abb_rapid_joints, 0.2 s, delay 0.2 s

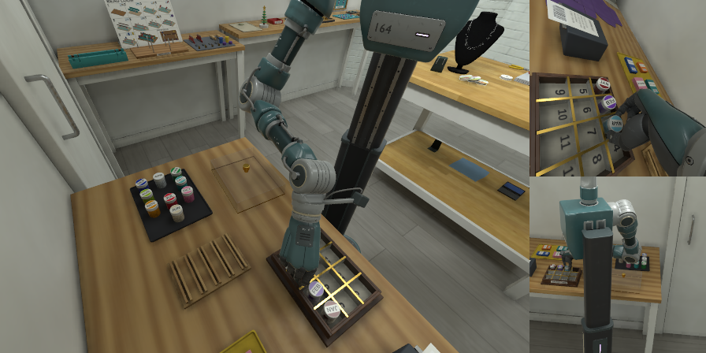R joints 22 21 -59 96 8 -59 39, 465 42 52, -1 1 -100, 92 40 0, 17, tips 15 24 124, 15 67 125, 7 45 63, -10 43 56, -22 42 51. Torso joints 902. Base. Camera 735 96 586, -61 -38 -69, -56 83 4
MoveAbsJ [21.6,21.4,-58.5,96.3,7.7,-59.4,38.6], vmax, fine, tool0;
g_MoveTo 16.8;
Set_thumb [14.9,24.4,124.3];
Set_index [14.6,67.2,125.5];
Set_middle [6.8,45.1,63.1];
Set_ring [-10.0,42.8,55.9];
Set_little [-21.9,41.7,50.9];
Set_torso [901.7];
Set_base [0.0,0.0,0.0];

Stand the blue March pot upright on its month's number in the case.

MoveAbsJ [21.8,21.9,-58.2,97.8,8.3,-60.6,38.4], vmax, fine, tool0;
g_MoveTo 25.2;
Set_thumb [14.8,16.8,124.3];
Set_index [14.5,75.0,125.5];
Set_middle [6.8,44.1,65.1];
Set_ring [-9.9,41.8,57.0];
Set_little [-21.9,40.7,51.9];
